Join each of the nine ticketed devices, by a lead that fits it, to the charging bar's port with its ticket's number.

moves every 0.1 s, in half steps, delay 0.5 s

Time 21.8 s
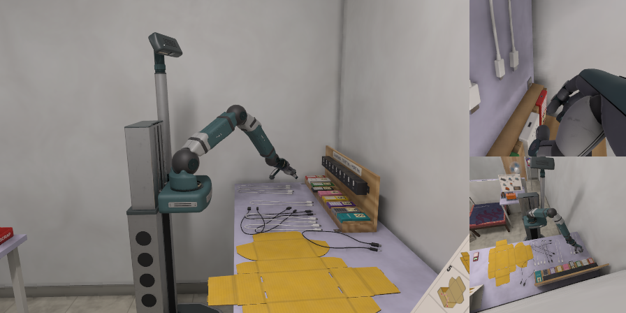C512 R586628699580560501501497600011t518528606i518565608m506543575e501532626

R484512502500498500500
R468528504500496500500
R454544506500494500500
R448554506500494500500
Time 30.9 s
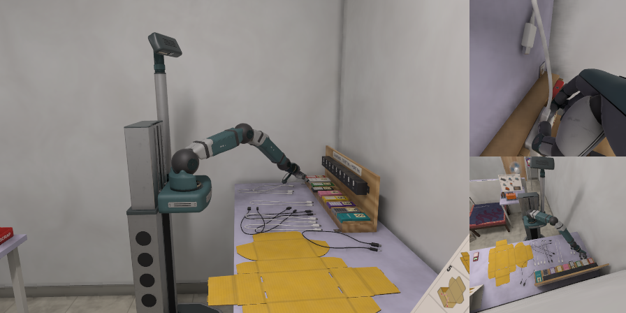C512 R605636706583556498501502600002t518534606i519557608m507545563e509553630

R475508498502496491500t500498500i499505500m500499502
R470506498503494489500m500499505
R471506499504496491500m500500506
R482506501m500500506
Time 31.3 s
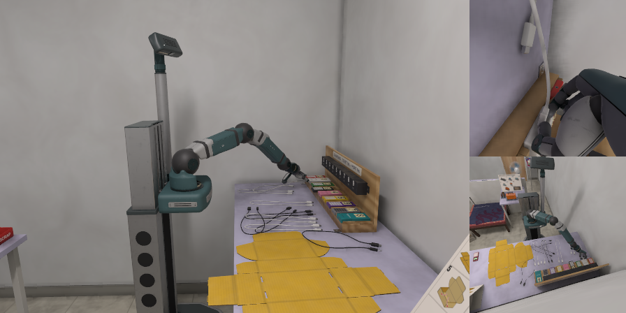C512 R605635706583556498501502600004t518533606i519558608m507545563e509553630

R496502499m500500506
R501500498499500498500m500499505
hold
hold
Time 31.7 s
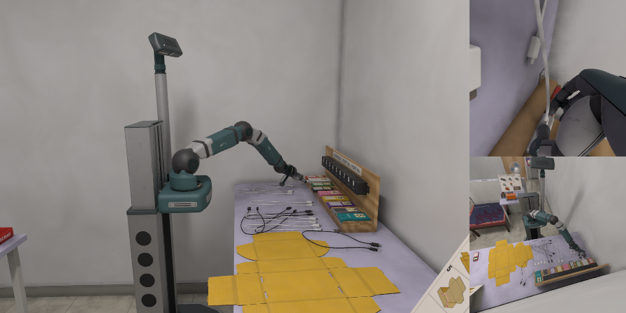C512 R600637706586551502498501600009t518530606i518564608m507544566e508551630

Rt500505500i501494500m500500501
R500498500
Ri500494499
Ri500494499
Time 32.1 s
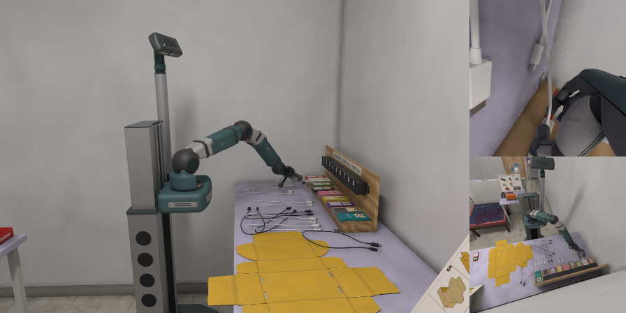C512 R599637706587549503497500600009t518530606i518564608m507544573e507550630

Rt500501500i500495500
R500500500t500501500i501495500
Rt500503500i501495500
Rt500503500i501495499
Rt500504500i500495499
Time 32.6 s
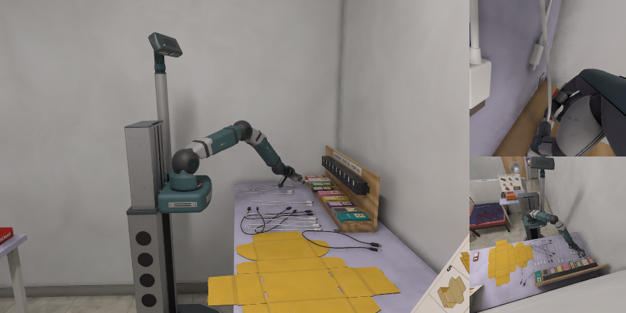C512 R599637706587549503497500600002t518534606i518559608m507544574e507550630

R508500500t500505499
R516500500500502500500t500502499i500499499
R520498499t501507496i502493495m500500499
R524498498500502500500t501514492i503486491m500500497
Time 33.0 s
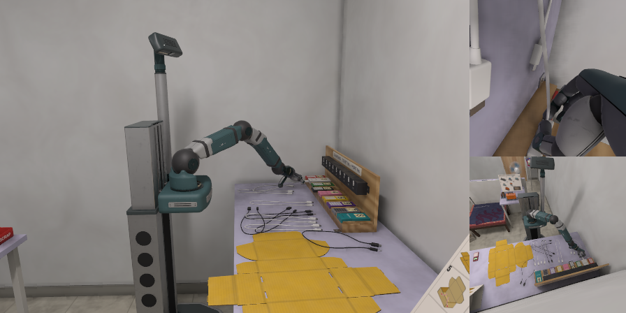C512 R599637706587549503497500600000t518536607i519553608m507544574e507550630

R529500499500502500500t502519488i503482487
R533500500t501518490i501483489m500500497
R531498500502502499500m500500497
Rm500500497
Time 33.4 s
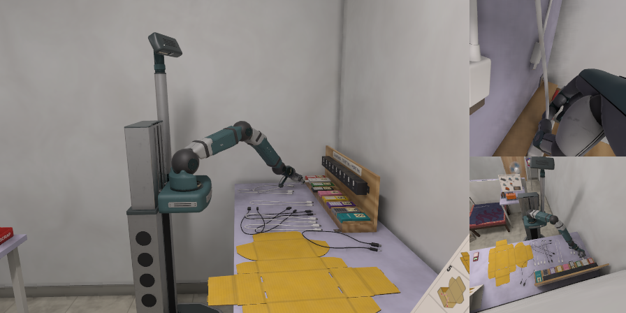C512 R600637706587550503497500600000t518538606i519551608m507544574e507551630

R531498500m500500497
Rm500500497
R531498498t501517493i503483492m500500497
hold
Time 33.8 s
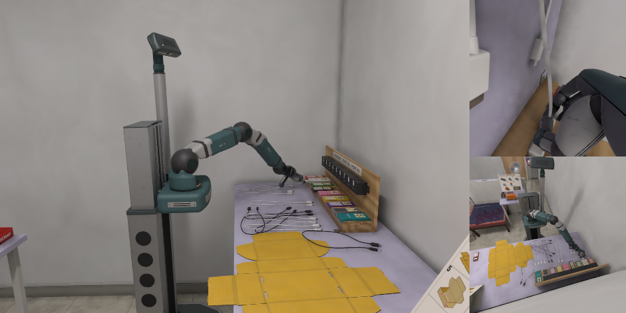C512 R601637706587550502497501600000t519539603i520551604m507544571e508552630

Ri503484492m500500498
R527498499t500511496i501490496m500500501
R523498500t499499502i499504502m500500505
R518500499t499490504i498514504m500500506
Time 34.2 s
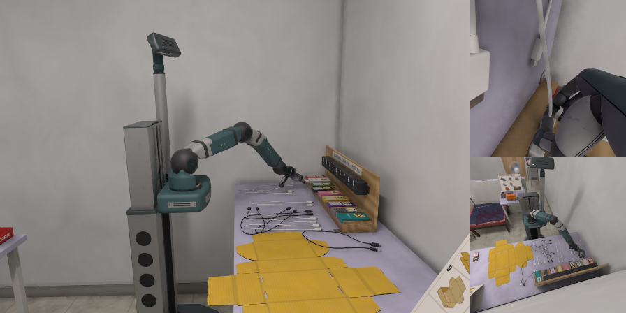C512 R601637706587550502498501600000t519539602i520551604m507544567e508552630

R513500501500500500500t498489504i497515504m500500506
R507498504t498487506i497516506m499500505
R503498503t498490505i497513506
R499490502500500500500t499497501i497510506m500500502
R485480504499500504500t500501499i500499500
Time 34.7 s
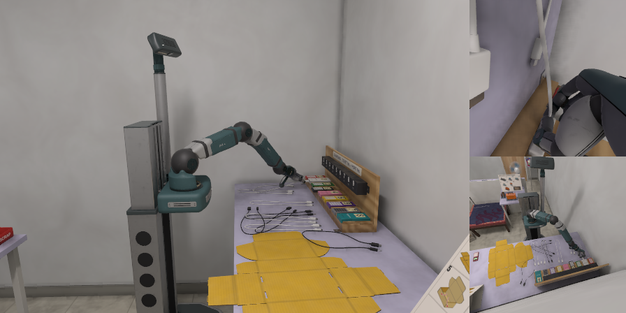C512 R601637706587550502498500600000t519540602i520552603m507544567e508552630

R472462503500502516500i501496499
R465452501501506527500i501495498
R468456498501508529500
R479468497500508523500
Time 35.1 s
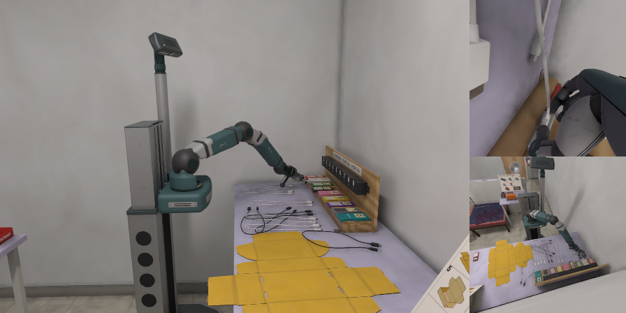C512 R602637705587549502498500600014t517527607i517568608m506543574e508551630

R491486496499504513500
R498496499499502504500
R501500498
hold
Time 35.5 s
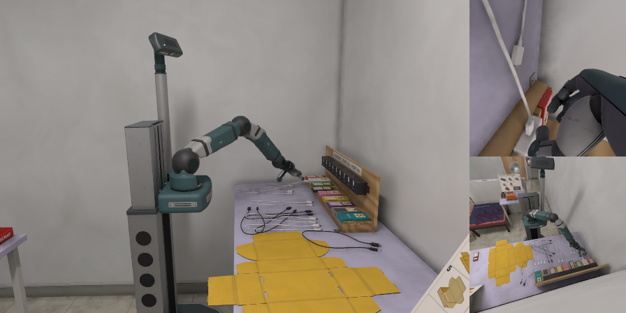C512 R596630706581558501499500600012t517528606i517567608m506543574e505543629

R501500498
hold
R497502490
R492504477501500498500
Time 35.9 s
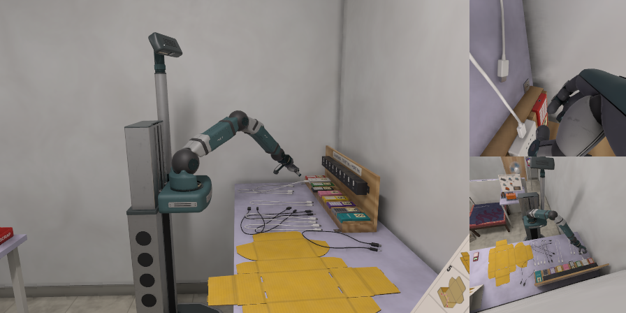C512 R593626706575567498503500600012t518528606i518566607m506543574e503538628

R487504458501502496500
R479508437500502492500
R472512427499502490500
R470512425499502490500
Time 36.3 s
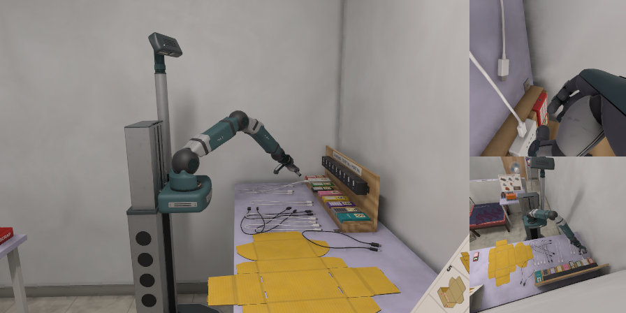C512 R593626705575567498503500600012t518528606i518566607m506543574e503538628

R474510434498502492500
R483508451498502494500
R490506472
hold
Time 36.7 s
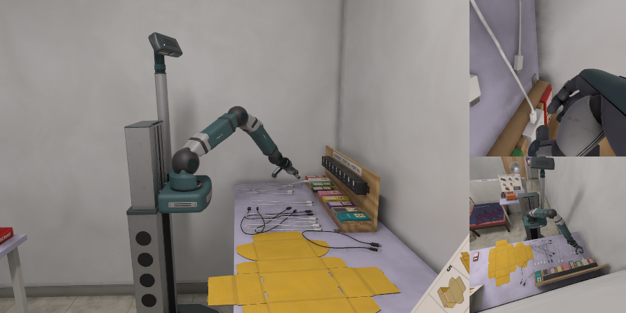C512 R589628695577563497504500600011t518528606i518566607m506543574e502533625

hold
hold
hold
R485512500500498500500
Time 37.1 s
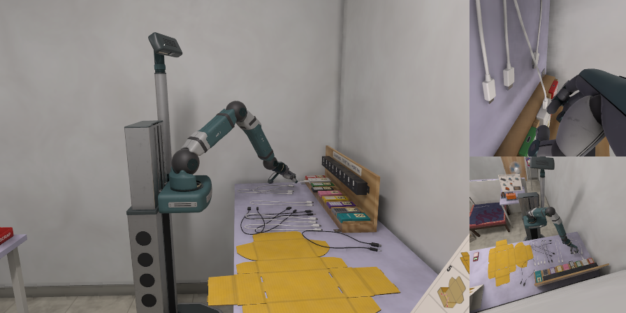C512 R584630683581559496505500600011t518528606i518566607m506543574e501527621

R468528502500496500500
R452544505500494500500
R447552504500494500500
R459552501500494500500
R477548500
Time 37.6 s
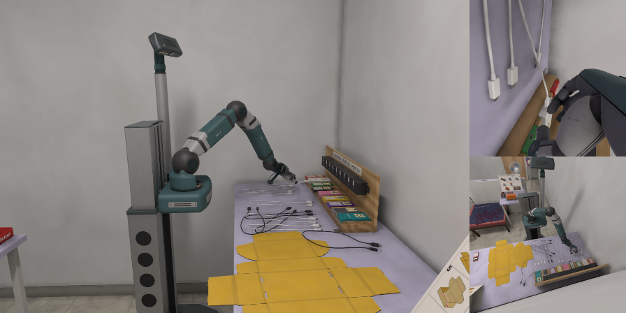C512 R584630682581559496505500600011t518528606i518566607m506543574e501526620

R498538501500500500500
R512526499
R517512495500502500500
R519504495500502500500
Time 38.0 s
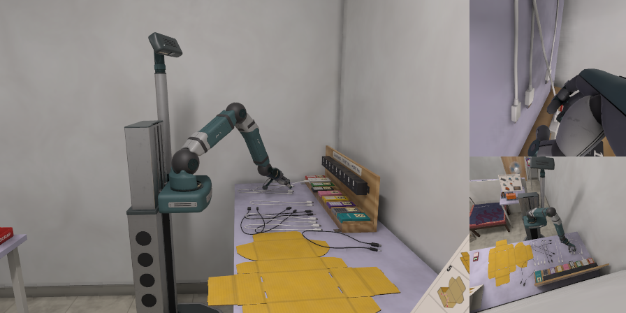C512 R575638683581559499501500600011t518528606i518566607m506543574e501529623

R514502496500502500500
Ri500500501
Rt500499500i500499500
Rt501503499i501495498m500500497
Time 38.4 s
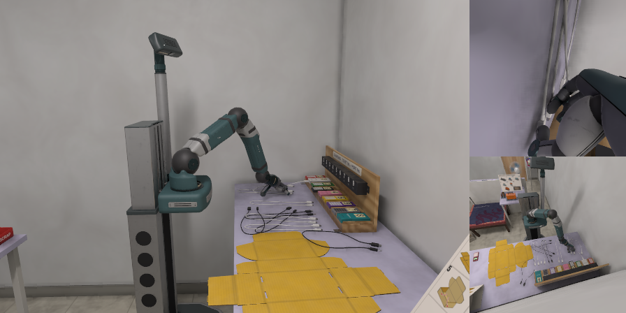C512 R574647683581559500500500600011t518528606i518566607m506543574e503535626

Rt501507497i502491496
Rt502514495i503486494m500500497
Rt502517493i503485493m500500497
R500498500t501511496i501490496m500500497
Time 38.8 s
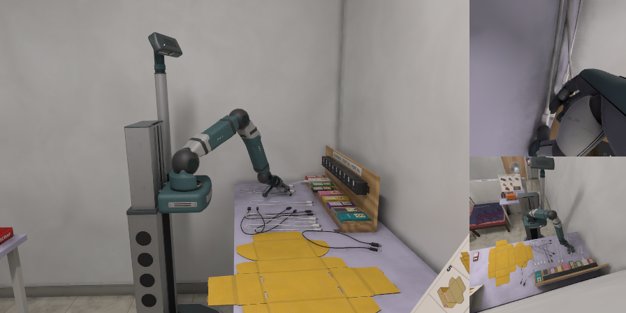C512 R576647682581559499502500600011t517529606i518566607m506543574e504536626

Rt502512494i502489495m500500497
Rm500500497
Rt501507496i501492496m500500497
Rm500500497
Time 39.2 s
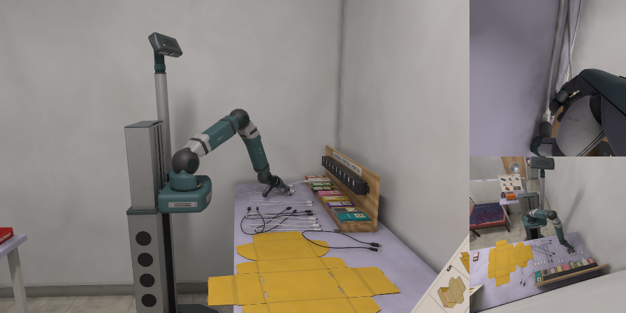C512 R576647682581559499502500600003t518533604i519559605m507543572e504536626

R500484500t501509495i500490495m500500497
R502458499t501508496i501492496m500500497
R507432504t501505497i501495497m500501498
R517418510t500505497
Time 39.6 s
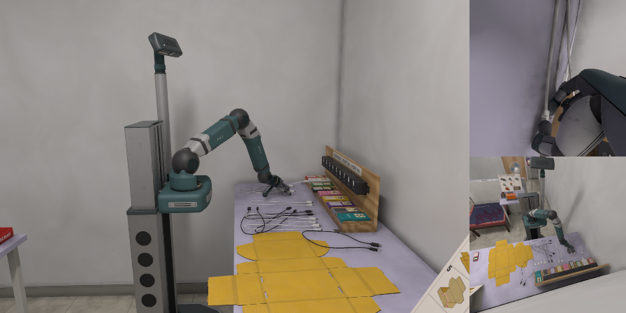C512 R576647682581559499502500600001t518535605i521559606m507544568e504536626

R540426516499502498500m500501499
R563446519499504498500
R566474514t500509496i501490496
R553498507500504500500i501491496
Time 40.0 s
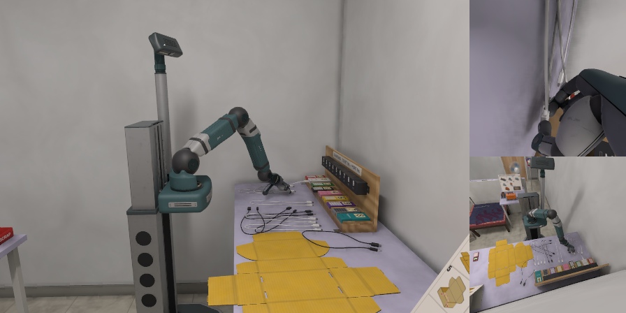C512 R576643682581559499502500600002t518534605i519559606m507544564e502533624

R532504502
R512502499500502500500t501508496i502492496
hold
hold
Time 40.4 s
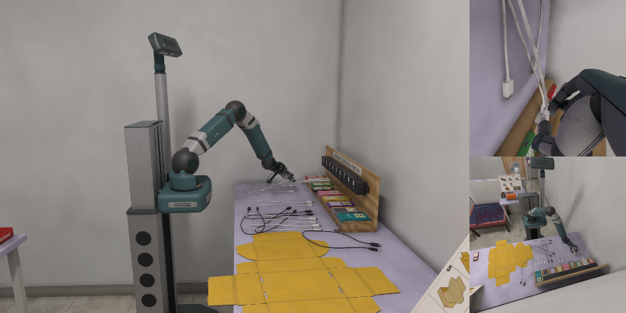C512 R584628685581558497503500600002t518534605i519559606m507545563e500527621

R500500500
hold
R504508499
R513528501500502500500
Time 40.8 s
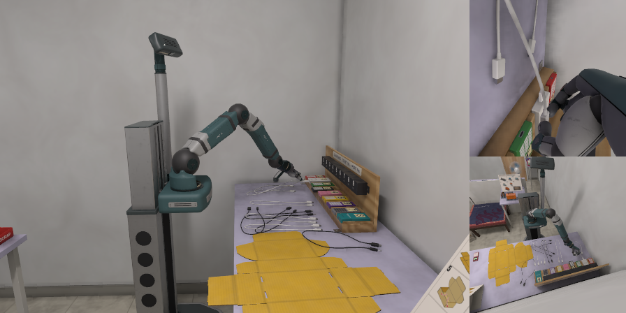C512 R592628686581558495505501600002t518534606i519558607m507545562e503530621

R521542503501502502500
R528542503501504502500
R529530501502504501500
R527516499
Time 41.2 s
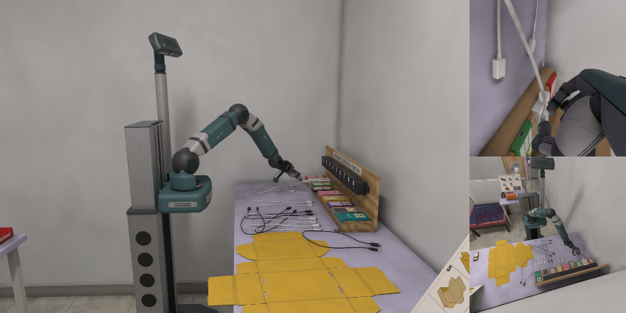C512 R592628686581558495505501600002t518534606i520558607m507545562e503530621

R521504501500502500500
hold
R504498499
hold
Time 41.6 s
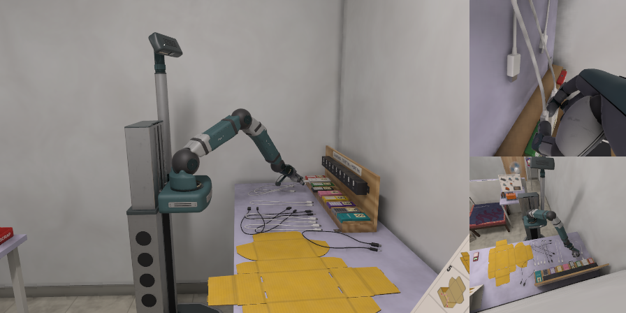C512 R596635686581559494507501600002t518534606i520558607m507545562e507537623

R500500500
hold
hold
R498500501
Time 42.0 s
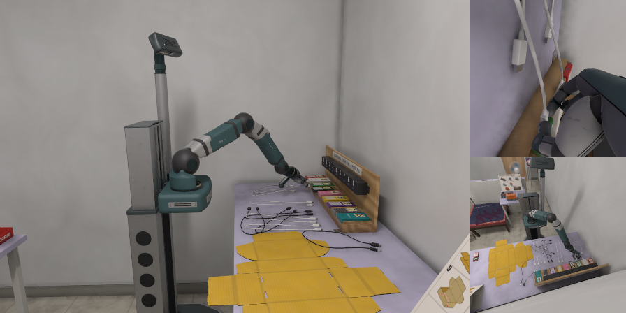C512 R601637686580559493509500600002t518534606i520558607m507545562e509541623

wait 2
R506498498
R512498499500502500500
R516500498
R515500500
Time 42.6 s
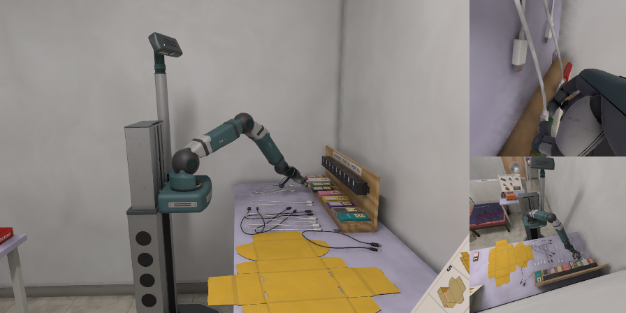C512 R601637686580559493509500600002t518534606i520558607m507545562e509541623

hold
Rt501510496i501490495
Rt501512494i501488493
Rt502514493i502487492
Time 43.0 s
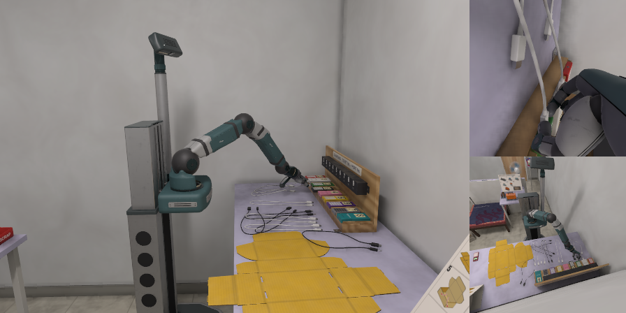C512 R602637686580559492510500600002t518534606i520558607m507545562e509541623

Rt502517491i503485490
R506498500t502519489i504483489
R510498499
hold
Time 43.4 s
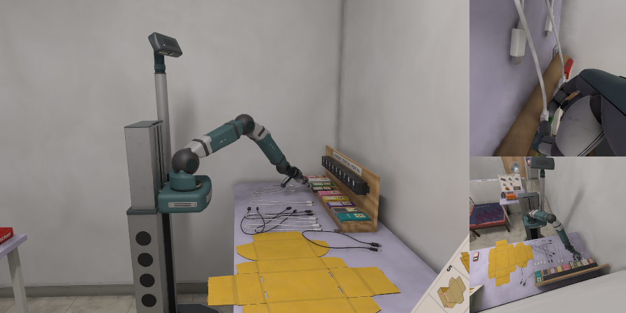C512 R603637686580559492510500600002t518534606i519558607m507545562e510542623

hold
R504500501
hold
Rt501515492i503486491
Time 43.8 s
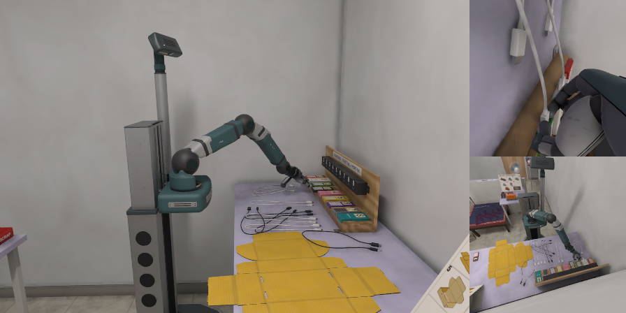C512 R603637686580559492510500600002t518534606i518558607m507545562e510542623

R502500499t500506497i501494497
R500500500500500500500t500499500i500501500
Rt500497500i500503500
R498500501t500496501i499504500
R490502501500496494500t500497500
R477504500499494488500m500499503
R471504499498492486500t499500500i500501501m500499507
R473504501500494485500m500499509
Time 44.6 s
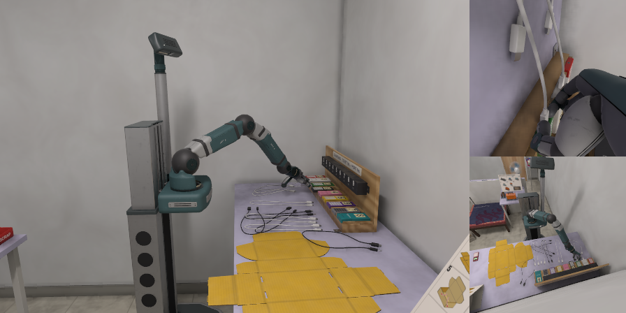C512 R604637686580559492510500599003t519534606i518558607m507545562e510542623

R484504500500496492500i500501500
Ri500501500m500500505
hold
hold
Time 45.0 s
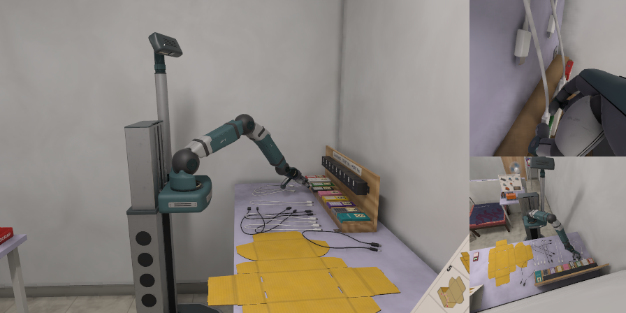C512 R602637686583556493508500600008t519530606i518562607m507545563e510542623

Rt499505500i500495500m500500501
hold
hold
Rt500502500i500495500
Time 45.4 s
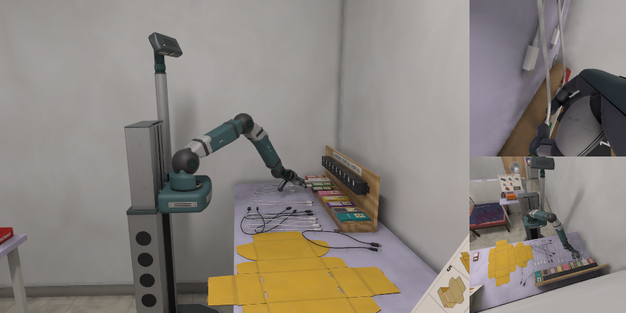C512 R598638686586550496504500600008t518530606i518563607m507543573e509541624

Ri500495500
Rt500498500
Rt500496500i500495500
Ri500495500
Ri501495499
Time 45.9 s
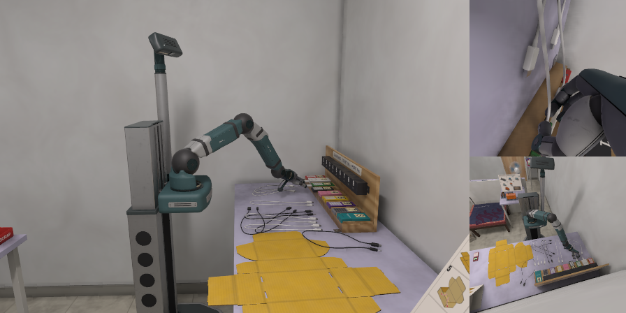C512 R598638686586550496504500600002t517535606i518559608m507543574e509541624

Ri501495498
R504500499t501505498
R512498497t500503500
R518498497500502500500t500505500
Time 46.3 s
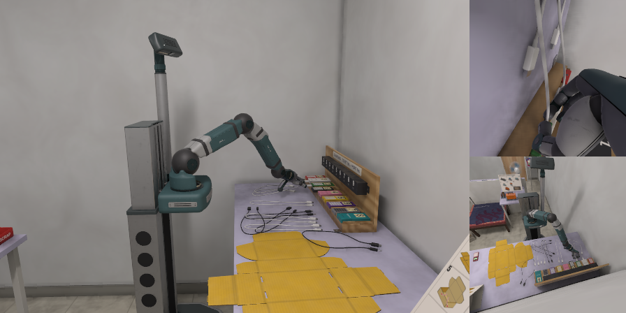C512 R598638686586550496504500600000t517534606i519554608m507543574e509541624

R520498499t500502500i500498499
R524498498502502499500t501509496i502491495m500500498
R529498499t502516492i503486490m500500497
R529498499501502498500t502518490i504483488m500500497
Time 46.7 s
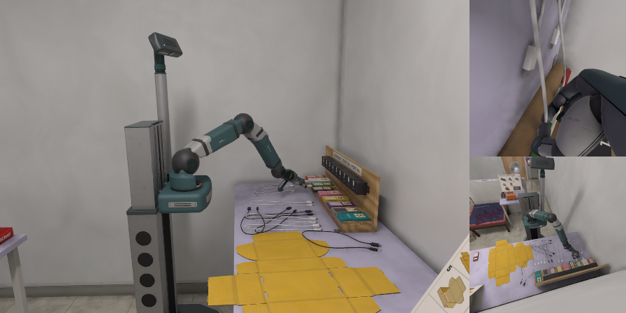C512 R599638686586550496504500600000t518533606i520549607m507543574e509541624

R528498497i504484490m500500497
R526498497500502500500t501517492i503484491m500500497
R526498497m500500497
Rm500500497
